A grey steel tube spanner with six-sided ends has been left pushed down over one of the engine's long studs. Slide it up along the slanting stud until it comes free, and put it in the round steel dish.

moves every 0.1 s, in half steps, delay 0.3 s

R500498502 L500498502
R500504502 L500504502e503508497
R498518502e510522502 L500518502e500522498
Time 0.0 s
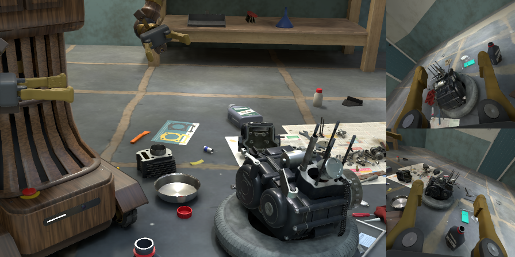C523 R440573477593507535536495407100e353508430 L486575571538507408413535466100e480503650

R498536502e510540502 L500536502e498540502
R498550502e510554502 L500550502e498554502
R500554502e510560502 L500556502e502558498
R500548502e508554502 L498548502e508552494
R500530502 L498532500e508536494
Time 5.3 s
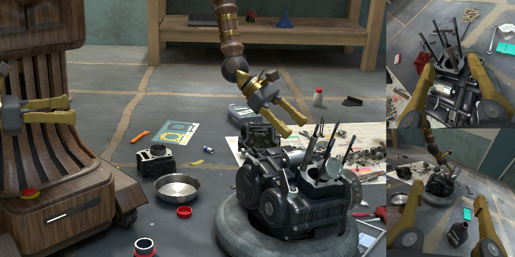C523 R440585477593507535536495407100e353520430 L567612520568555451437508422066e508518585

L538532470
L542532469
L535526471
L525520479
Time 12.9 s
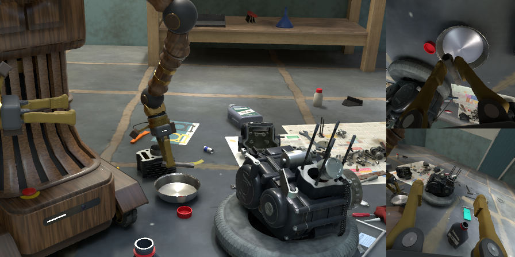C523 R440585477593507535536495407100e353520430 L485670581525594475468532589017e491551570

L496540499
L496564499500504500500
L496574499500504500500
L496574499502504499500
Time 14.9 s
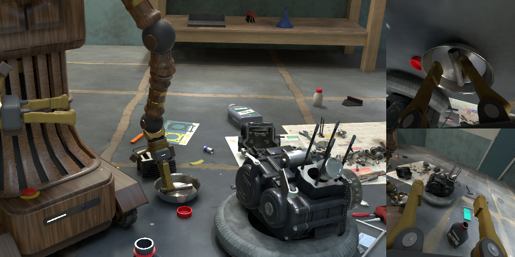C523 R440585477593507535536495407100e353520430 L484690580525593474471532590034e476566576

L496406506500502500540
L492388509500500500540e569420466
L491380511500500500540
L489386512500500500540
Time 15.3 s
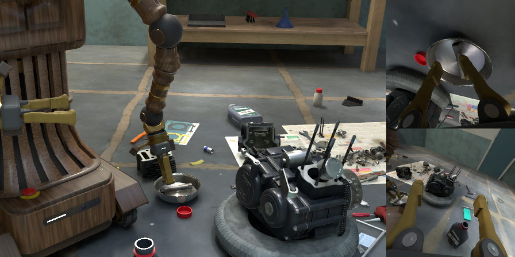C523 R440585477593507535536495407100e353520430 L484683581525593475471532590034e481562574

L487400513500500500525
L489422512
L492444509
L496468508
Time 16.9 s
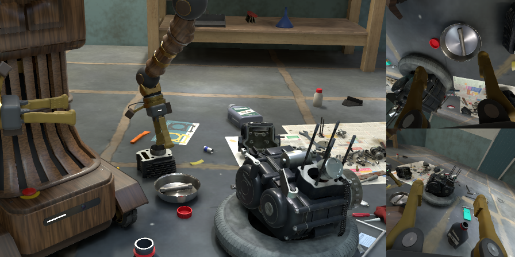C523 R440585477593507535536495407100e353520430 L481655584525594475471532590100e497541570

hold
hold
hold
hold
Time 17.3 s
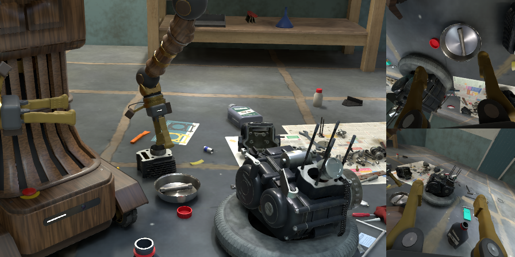C523 R440585476593507535536495407100e353520430 L481655584525594475471532590100e497541570

hold
hold
hold
hold
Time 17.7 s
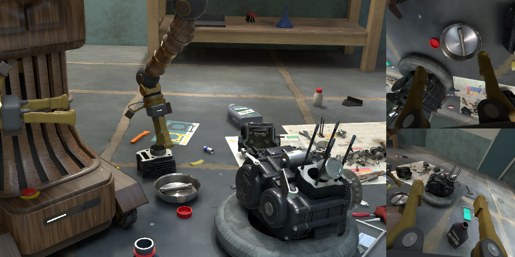C523 R440585477593507535536495407100e353520430 L481655584525594475471532590100e497541570

done
